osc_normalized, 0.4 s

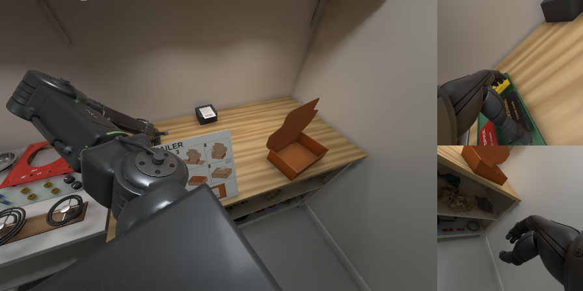R 414 -234 917, 19 8 -98, 89 40 21, 26, tips 13 20 104, 17 59 105, 4 58 105, -10 59 102, -23 61 92. L 142 699 915, 1 3 -100, -27 -96 -3, 81, tips 13 22 96, 18 -101 97, 3 -101 98, -11 -102 95, -24 -98 78. Base. Head 55 48. Camera 95 66 1491, 38 55 -74, 82 -57 0

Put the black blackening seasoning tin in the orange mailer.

[0.000, 0.000, 0.000, 0.000, 0.000, 0.000, 0.35, 0.000, 0.000, 0.000, 0.000, 0.000, 0.000, 0.000, 0.000, 0.000, 0.000, 0.000, 0.000, 0.000, 0.000, 0.000, -0.043, 0.023, -0.040, 0.000, 0.003, -0.013, -1.00, 0.000, 0.000, 0.000, 0.000, 0.000, 0.000, 0.000, 0.000, 0.000, 0.000, 0.000, 0.000, 0.000, 0.000, 0.000, 0.000, 0.000, 0.000, 0.000, 0.000]
